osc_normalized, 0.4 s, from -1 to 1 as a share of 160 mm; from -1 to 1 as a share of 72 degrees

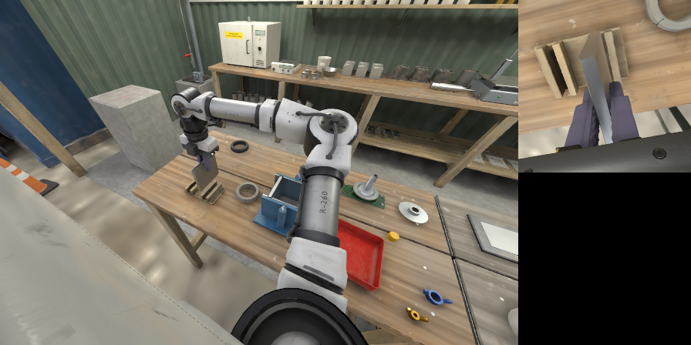R 557 417 153, -1 0 -100, 3 -100 0, 12. Base. Camera 243 39 561, 64 34 -69, 47 -88 0

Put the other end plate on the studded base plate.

[0.054, -0.145, 0.398, 0.000, 0.000, 0.000, 1.00, 0.000, 0.000, 0.000]
